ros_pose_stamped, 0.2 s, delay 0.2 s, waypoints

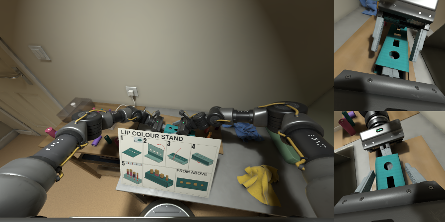R 553 -36 853, 21 70 -68, 95 -30 -1, 84. L 562 -24 829, -20 -88 -42, -97 23 0, 0. Base. Camera 129 1 1457, 70 0 -72, 0 -100 0
right_pose: {position: {x: 0.5530, y: -0.0357, z: 0.8525}, orientation: {x: -0.741, y: -0.538, z: -0.320, w: 0.242}}
right_gripper: {position: 0.0836}
left_pose: {position: {x: 0.5624, y: -0.0242, z: 0.8286}, orientation: {x: 0.524, y: -0.661, z: 0.335, w: 0.420}}
left_gripper: {position: 0.0000}
base: {forward: 0.0000, left: 0.0000, turn_left: 0.000}

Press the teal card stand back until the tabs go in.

right_pose: {position: {x: 0.5567, y: -0.0377, z: 0.8472}, orientation: {x: -0.743, y: -0.539, z: -0.321, w: 0.234}}
right_gripper: {position: 0.0667}
left_pose: {position: {x: 0.5616, y: -0.0251, z: 0.8234}, orientation: {x: 0.529, y: -0.665, z: 0.328, w: 0.413}}
